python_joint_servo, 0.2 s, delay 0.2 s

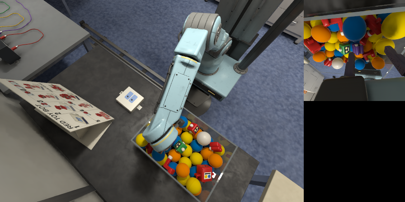R joints 5 44 22 74 -29 79 -15, 650 104 161, -8 14 -99, 12 -98 -15, 66. Torso joints 459. Base. Camera 747 112 763, -32 -26 -91, -64 77 1
arm.servo_j([0.080, 0.766, 0.380, 1.288, -0.510, 1.387, -0.265])
arm.gripper.move(0.066)
torso.move(0.459)
base.move(0.000, 0.000, 0.000)

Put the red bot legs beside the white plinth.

arm.servo_j([-0.036, 0.724, 0.312, 1.376, -0.694, 1.346, -0.296])
arm.gripper.move(0.026)
